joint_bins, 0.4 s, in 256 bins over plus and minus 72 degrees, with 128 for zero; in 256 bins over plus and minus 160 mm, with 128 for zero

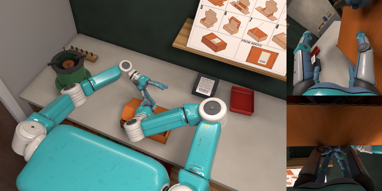R joints 98 26 -89 129 34 -105 76, 424 -22 1042, 88 5 -47, 30 71 63, 4, tips 0 -9 123, 9 0 123, 0 9 123, -9 0 124. L joints 63 21 -45 51 129 -73 9, 532 -21 992, -25 -93 -26, -97 25 4, 126, tips 0 73 123, 73 0 123, 0 -73 123, -73 0 123. Torso joints 454. Base. Camera -163 -227 1945, 56 23 -80, 39 -92 1

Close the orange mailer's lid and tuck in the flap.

125 134 141 140 146 137 123 7 128 128 128 127 128 128 128 128 128 128 128 128 129 129 124 128 132 129 126 255 128 128 128 128 128 128 128 128 128 128 128 128 131 128 128 128
